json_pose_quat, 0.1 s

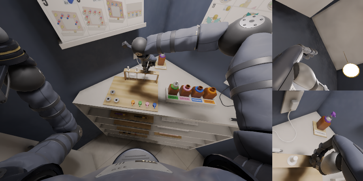R 616 -89 1001, 0 0 -100, 79 -61 0, 2, tips 15 38 124, 24 54 125, 7 56 125, -10 40 63, -21 40 57. L 344 219 1435, 32 -63 70, 20 -68 -71, 96, tips 15 12 123, 21 -106 124, 4 -106 125, -13 -107 122, -28 -104 102. Camera 126 -3 1393, 62 -3 -78, -4 -100 0
{"right": {"position": [0.616, -0.089, 1.001], "rotation": [0.001, 0.897, 0.441, 0.000], "gripper": 0.002, "thumb": [0.015, 0.038, 0.124], "index": [0.024, 0.054, 0.125], "middle": [0.007, 0.056, 0.125], "ring": [-0.010, 0.040, 0.063], "little": [-0.021, 0.040, 0.057]}, "left": {"position": [0.344, 0.219, 1.435], "rotation": [0.159, -0.114, 0.369, -0.909], "gripper": 0.096, "thumb": [0.015, 0.012, 0.123], "index": [0.021, -0.106, 0.124], "middle": [0.004, -0.106, 0.125], "ring": [-0.013, -0.107, 0.122], "little": [-0.028, -0.104, 0.102]}}

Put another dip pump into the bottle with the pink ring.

{"right": {"gripper": 0.000, "thumb": [0.016, 0.044, 0.122], "index": [0.023, 0.052, 0.125], "middle": [0.006, 0.051, 0.123], "ring": [-0.010, 0.040, 0.061], "little": [-0.021, 0.039, 0.056]}}
